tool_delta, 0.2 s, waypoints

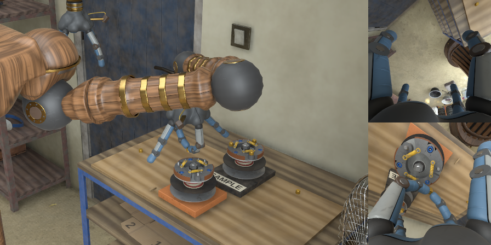R 33 743 1364, 4 100 3, -52 -1 85, 8, tips 0 -13 163, 135 0 167, 0 14 163, -141 0 162. L -386 587 1787, 0 100 0, 87 0 -50, 195, tips 0 110 179, 110 0 179, 0 -110 179, -110 0 179. Camera 900, 1 43 90, 100 -2 0

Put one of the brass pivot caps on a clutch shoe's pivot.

R477465502501499499492t500504497i506500495m500494496r500500500 L500499500500500499500
